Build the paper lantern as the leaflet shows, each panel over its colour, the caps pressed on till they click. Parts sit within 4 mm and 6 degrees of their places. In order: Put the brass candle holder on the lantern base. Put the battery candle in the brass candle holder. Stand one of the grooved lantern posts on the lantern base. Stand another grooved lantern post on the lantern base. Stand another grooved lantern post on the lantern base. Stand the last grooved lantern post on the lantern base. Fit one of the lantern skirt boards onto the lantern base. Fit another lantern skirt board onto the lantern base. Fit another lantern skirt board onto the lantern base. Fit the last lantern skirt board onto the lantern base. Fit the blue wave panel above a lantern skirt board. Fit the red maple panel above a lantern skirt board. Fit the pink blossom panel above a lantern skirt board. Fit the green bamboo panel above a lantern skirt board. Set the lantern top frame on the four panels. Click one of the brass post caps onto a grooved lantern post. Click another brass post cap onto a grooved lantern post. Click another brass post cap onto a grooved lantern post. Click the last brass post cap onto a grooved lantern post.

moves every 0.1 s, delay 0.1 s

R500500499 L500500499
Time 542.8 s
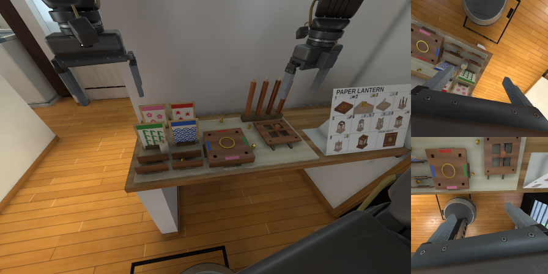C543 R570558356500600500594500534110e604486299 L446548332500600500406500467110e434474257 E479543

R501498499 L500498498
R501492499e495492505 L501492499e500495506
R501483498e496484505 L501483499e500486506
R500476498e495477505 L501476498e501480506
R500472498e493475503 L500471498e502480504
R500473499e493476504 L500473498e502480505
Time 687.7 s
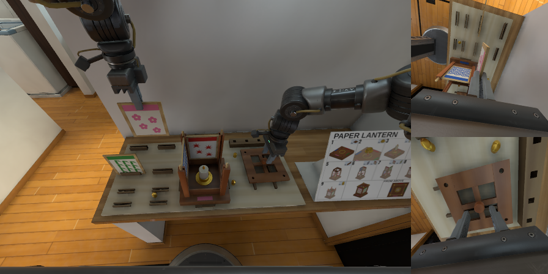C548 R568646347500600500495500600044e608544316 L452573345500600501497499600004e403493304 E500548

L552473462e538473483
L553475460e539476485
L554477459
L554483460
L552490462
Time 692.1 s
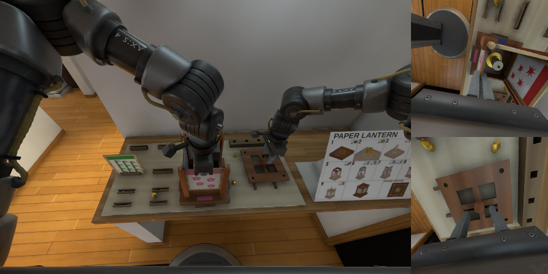C548 R568646347500600500495500600044e608544316 L497611310500600500498500600004e443510320 E500548

hold
hold
L499502500500500500516
hold
hold
hold
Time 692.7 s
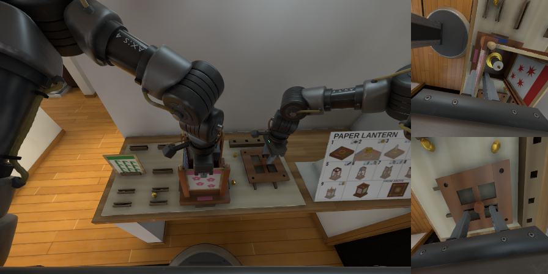C548 R568646347500600500495500600044e608544316 L497611310500600500498500600020e443510320 E500548

L499494500
L499482500
L496471501
L491466502e490475485
L479470506500500500510e479478487
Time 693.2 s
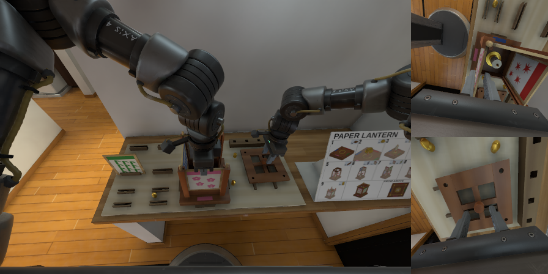C548 R568646347500600500495500600044e608544316 L497607310500600500498500600020e441506317 E500548

L462480512e465485491
L447491517e453494495
L438501520e449500495
L435507520
L435512520
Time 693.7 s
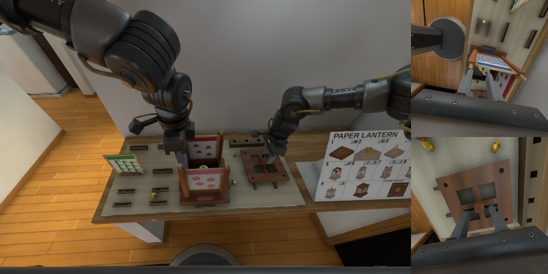C548 R568646347500600500495500600044e608544316 L478596317500600500498500600030e420500313 E500548

L436514520
L436517520
L436518521e456516489
L436520521e459516487
L437521520e464517487
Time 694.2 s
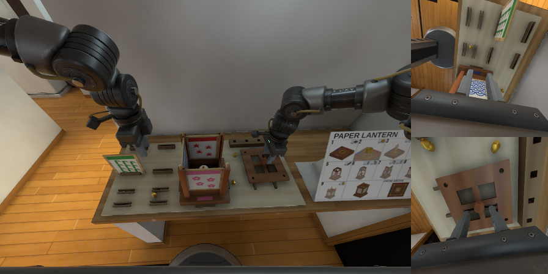C548 R568646347500600500495500600044e608544316 L447603327500600500498500600030e391508309 E500548

L438523519
L442525519e467529490
L449528517e472531493
L463528513e483525498
L480525507e495515503
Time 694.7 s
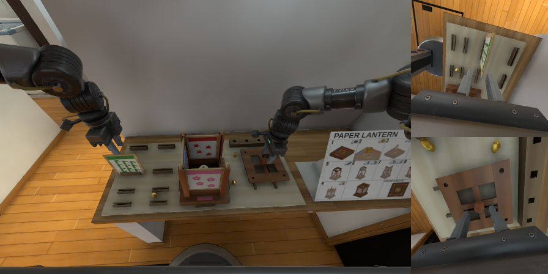C548 R568646347500600500495500600044e608544316 L418614337500600500498500600030e372521303 E500548

L493519503
L499511501
L500505501
hold
hold
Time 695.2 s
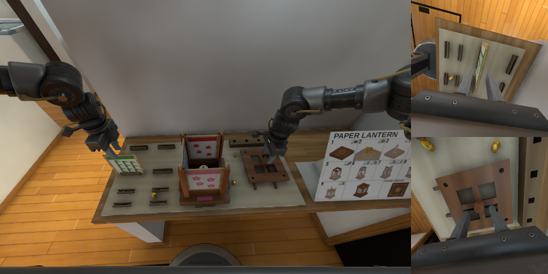C548 R568646347500600500495500600044e608544316 L413622339500600500498500600030e369527303 E500548

L499501500
hold
hold
L498510500e501508504
L498519501500499499500e499519506
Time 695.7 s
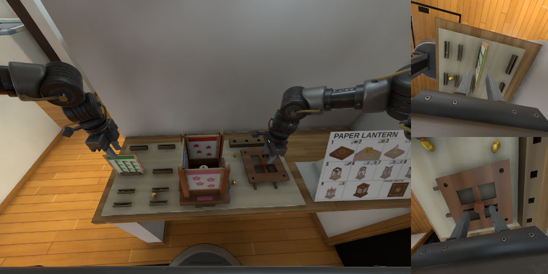C548 R568646347500600500495500600044e608544316 L413622339500600500498500600030e369527303 E500548

L498522501
L499518501
L499512500500500500500
L500507500
L499503500
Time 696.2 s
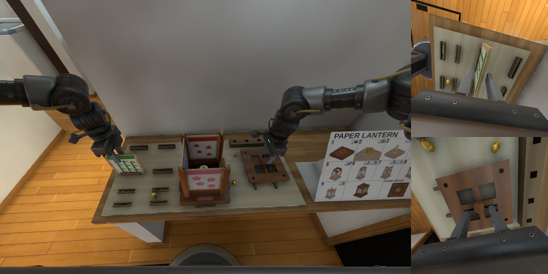C548 R568646347500600500495500600044e608544316 L413630339500600500497500600030e369534305 E500548

hold
hold
L499501500500500500470
hold
hold
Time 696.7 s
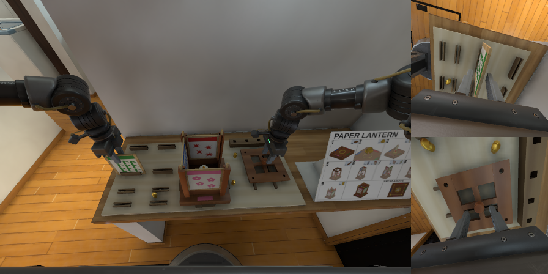C548 R568646347500600500495500600044e608544316 L413631339500600500497500600023e369535305 E500548

hold
hold
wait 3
L499490500
L499478500
L499469501
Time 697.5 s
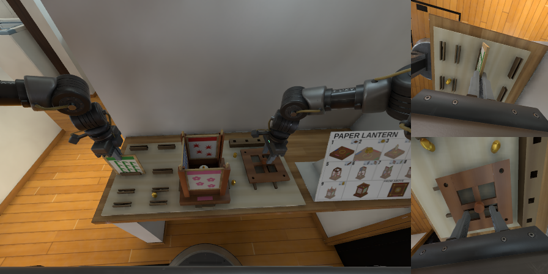C548 R568646347500600500495500600044e608544316 L413630339500600500497500600004e369534305 E500548

L499467500
L502463500500501500500
L506458500500503500500e509472496
L518452499499508500500e518464499
L530447498499514500500e529452500
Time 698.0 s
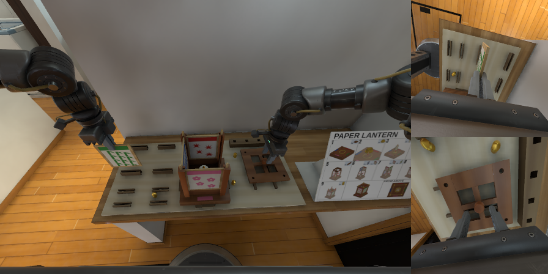C548 R568646347500600500495500600044e608544316 L414612339500600500498500600004e369524301 E500548

L542448496499519500500e538451503
L549451496500522500500e542455505
L554457495500524500500
L555461495500525500500
L557464495500526499500
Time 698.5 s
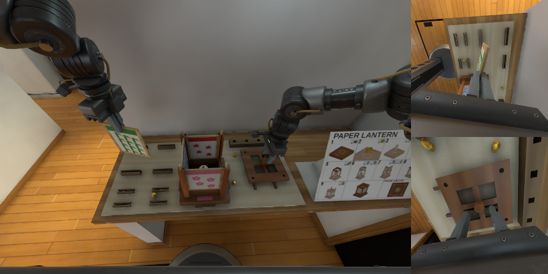C548 R568646347500600500495500600044e608544316 L432589337500600500526500597004e384503301 E500548

L559466495499527499500
L561468494499527499500e557473503
L562470494500527500500e561474500
L562472494500528500500e561477497
L562473494500528499500e564480495
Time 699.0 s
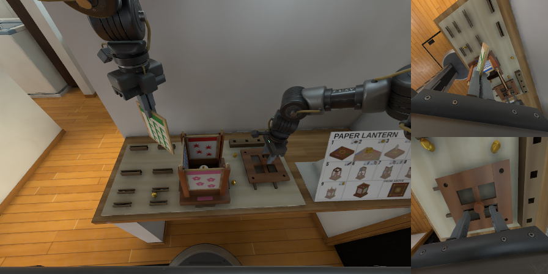C548 R568646347500600500495500600044e608544316 L464570334500600499569501572004e409490302 E500548

L563475495500528499500
L564478495500529499500
L564483494500529500500
L562490494500528499500
L553503495500524499500
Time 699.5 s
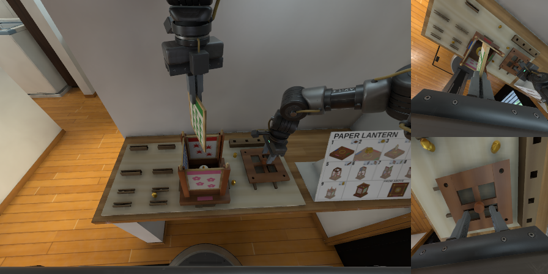C548 R568646347500600500495500600044e608544316 L497557330499600499595501530004e439482298 E500548

L539515497501518499500
L521523499501511499500
L507523500
L500517500
L498509500
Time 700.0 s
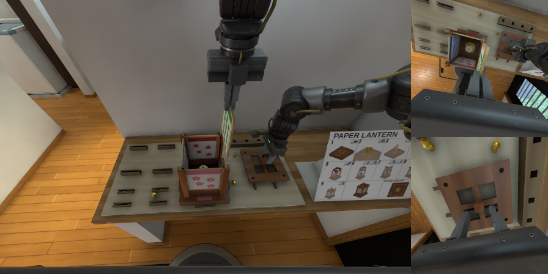C548 R568646347500600500495500600044e608544316 L514562328499600500600501503004e454486298 E500548

L499503499500500500500
hold
hold
hold
hold
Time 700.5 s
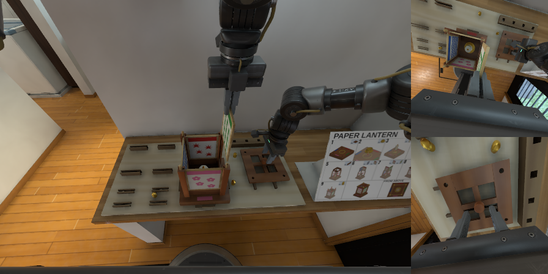C548 R568646347500600500495500600044e608544316 L515565328500600500600500503004e454487299 E500548

hold
hold
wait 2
L498506501
L498511501
L499515501
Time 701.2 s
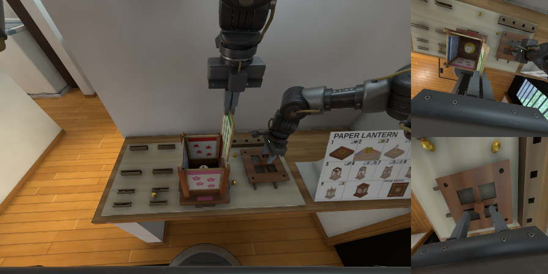C548 R568646347500600500495500600044e608544316 L515567329500600500600500503004e454487299 E500548

L499516501
L499516500
L499512499
L499507499
hold
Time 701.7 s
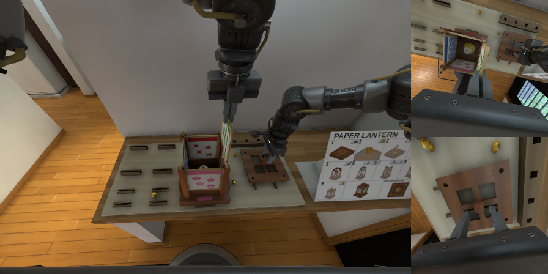C548 R568646347500600500495500600044e608544316 L515573329500600500600500503004e454491303 E500548

hold
hold
L498513500
L498527500
L498538500
L499542501
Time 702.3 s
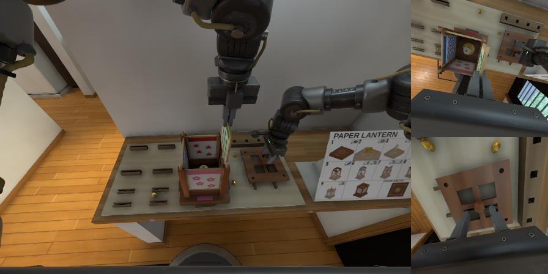C548 R568646347500600500495500600044e608544316 L515578329500600500600500503004e454494306 E500548

L499544500
R499502500 L499545499
R499511499 L498541499
R499520499499499499500 L498538500
R499524499 L499530500
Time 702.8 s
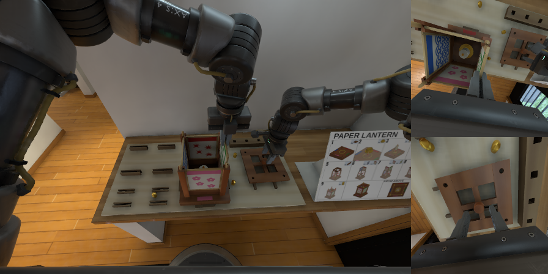C548 R568647347500600500495500600044e608545316 L515599329500600500600500503004e456506314 E500548

R499521500 L499522500
R499514500 L499516500
R499507500 L499512499
L498508499
hold
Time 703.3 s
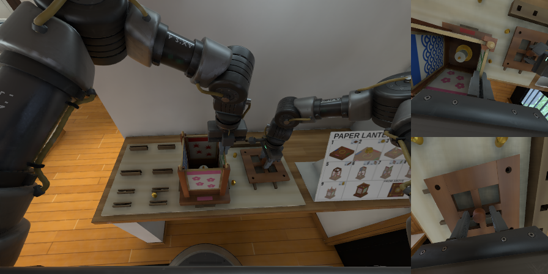C548 R568656347500600499494501600044e606551318 L515611329500600500600500503004e457514318 E500548

L498503500
R500501500500500500460
R500501500500500500460
R500501500500500500460
R499500500
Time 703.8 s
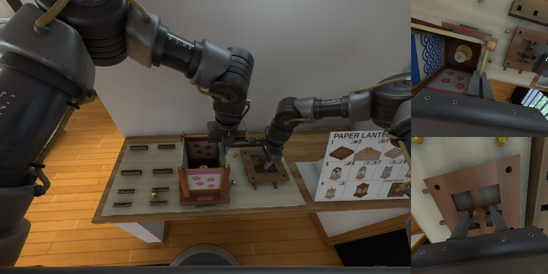C548 R568656347500600499494501600043e606551318 L515611329500600500600500503004e457514318 E500548

R499500500500500500471
hold
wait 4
L499503500500500500516
hold
hold
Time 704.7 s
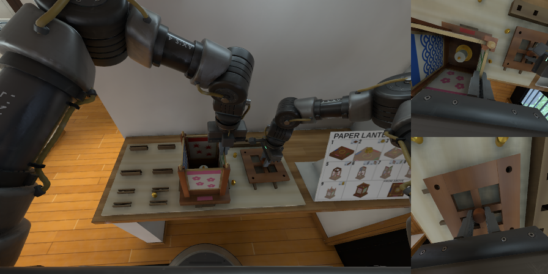C548 R568656347500600499494501600025e606551318 L515611329500600500600500503008e457514318 E500548

hold
R499494500 L498493500
R499483500 L498480500e503485491
R499473500 L497467503499496499500e500479489
R498468499 L495459508497491499500e498478488
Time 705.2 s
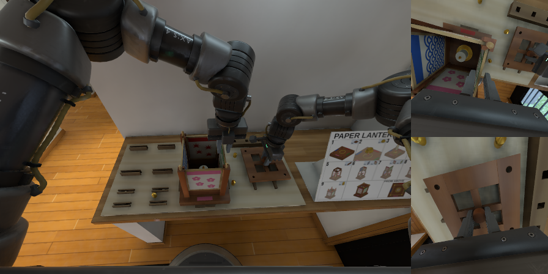C548 R568654346500600499494501600025e607549317 L514608329500600500600500503020e457512317 E500548

R498468499 L492463518494482499516
R498469500 L489475529491472498500
R499470501e506478493 L488493538489464496500
R499469501 L486507545488459494500
R499468501 L485518547489457492500
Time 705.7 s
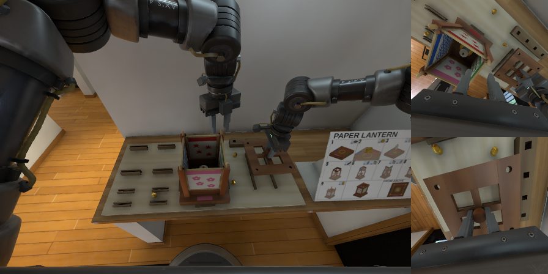C548 R568637347500600500494500600025e608539315 L511594342507599488589499545036e451508317 E500548

R499469500 L485525548490456491500
R499468500 L486530548492456490500
R498468500 L487537550494456488500
R495463499 L488544547496459488500
R489455497e499470489 L489551544498463488500
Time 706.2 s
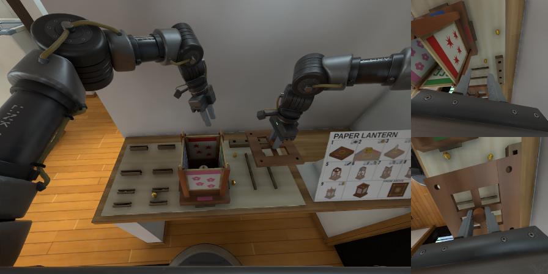C548 R568621347500600499494501600025e609529311 L505608366534593487535500594036e438530328 E500548

R478449494e491466491 L491554534499472491500
R466449490e480460492 L494556523501480493500
R454455486500501500500e472462495 L498552513501489496500
R446462485e467468498 L499546506501495498500
R440470483e464477502 L500540502
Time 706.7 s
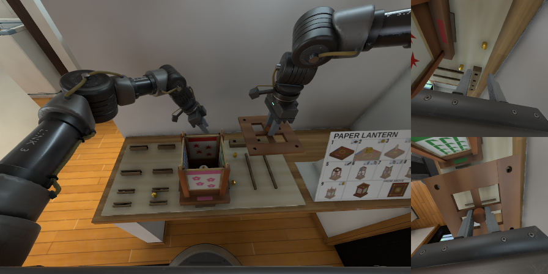C548 R553597343500600500495500600025e601511308 L502634380547588500497501600036e429555331 E500548

R438477483 L500537500
R437481482 L500534499501500500500
R436484483500501500500 L499528499
R436488482 L499520500
R435491482e452493502 L499512500
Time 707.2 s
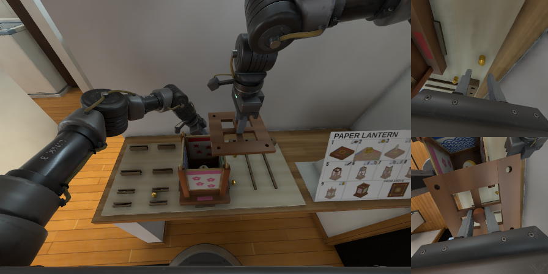C548 R522586334501600500496500600025e579502311 L502650380547588501497500600036e432566331 E500548

R440497483e456497501
R449506486500501501500e463503502
R464514490
R481519495
R493517499
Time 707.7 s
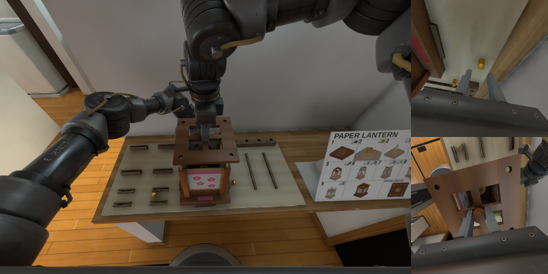C548 R498588328500600500497500600025e556502313 L502652380547588502497500600036e434568330 E500548

R498512500 L500501500
hold
hold
hold
hold
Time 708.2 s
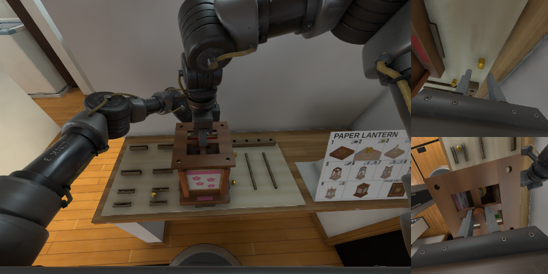C548 R497592328500600500497500600025e554505315 L502652380547588502497500600036e433568330 E500548

hold
hold
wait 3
R500505500500500499500
R500510500 L499502500
R500514500 L499510500
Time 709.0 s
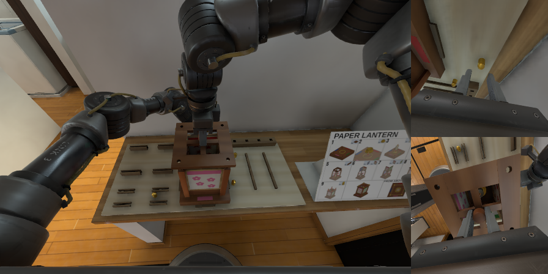C548 R497592328500600500497500600025e554505315 L502652380547588501497500600036e433568330 E500548

R499514500 L500519500
R499514500 L500523500
R499513500 L500520500
R499508500 L499513500
L499507499
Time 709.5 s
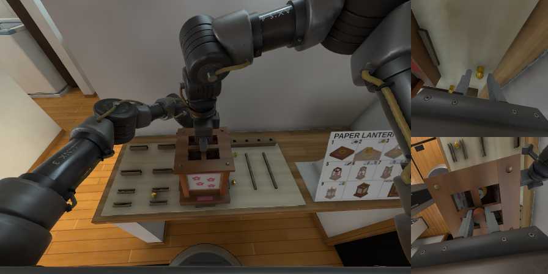C548 R497600328500600500497500600025e553510317 L502660380547588501497500600036e437574329 E500548

hold
hold
hold
L500500500500500500464
hold
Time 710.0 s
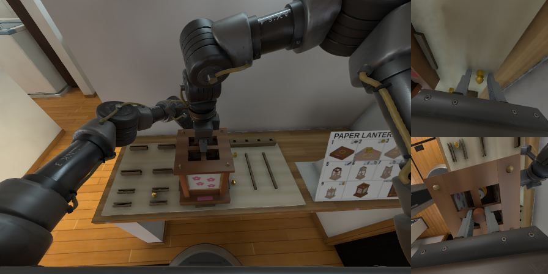C548 R497600328500600500497500600025e553510318 L502661380547588501497500600036e437575329 E500548

hold
L499501500
hold
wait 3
R499501500500499500515
hold
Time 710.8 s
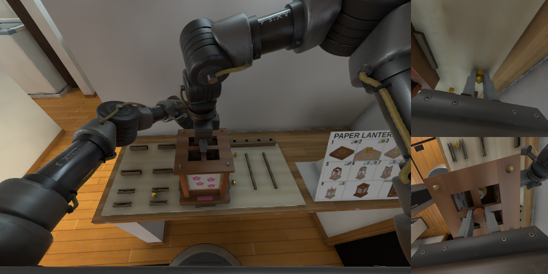C548 R497600328500600500497500600025e553510318 L502661380547588501497500600017e437575329 E500548

hold
hold
R499501501
hold
R499493501 L499495500
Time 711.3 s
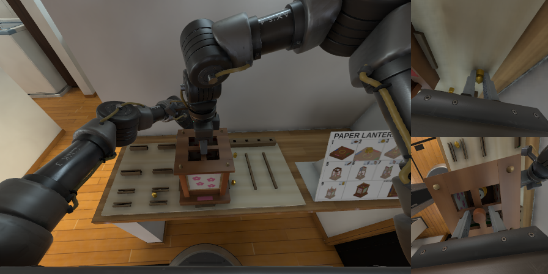C548 R498600328500600500496500600040e553510318 L502661380547588501497500600017e437575329 E500548

R500480500 L499483500
R506470500 L499470500
R515468499e524476488 L498461498e489471505
R528478499 L496453495e483466504
R539495502 L494443491e478460504
